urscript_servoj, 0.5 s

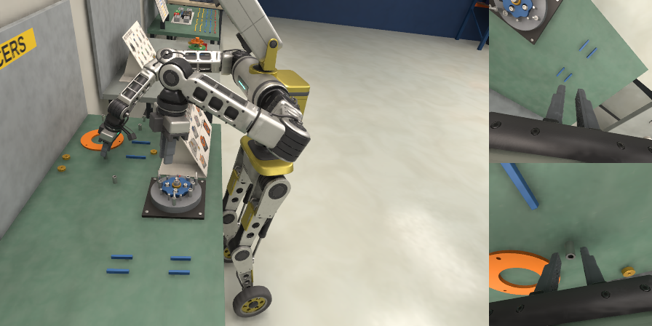R joints 89 15 -121 62 -97 56 -103, 608 -147 39, 31 -13 -94, 38 92 0, 32. L joints 121 67 -95 94 -81 107 -139, 431 383 352, 12 3 -99, -24 97 0, 18. Torso joints 473. Base. Camera 511 1076 824, -32 -76 -56, -94 31 12
servoj([1.5604, 0.2598, -2.1161, 1.0784, -1.6844, 0.9791, -1.7953]) # right
rq_move(181) # right
servoj([2.1122, 1.1705, -1.6603, 1.6390, -1.4098, 1.8729, -2.4221]) # left
rq_move(214) # left
set_torso([0.473])
set_base([0.000, 0.000, 0.0000])

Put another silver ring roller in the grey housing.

servoj([1.5477, 0.2559, -2.1166, 1.0601, -1.6864, 0.9690, -1.8030]) # right
rq_move(255) # right
set_base([0.000, 0.000, 0.0001])
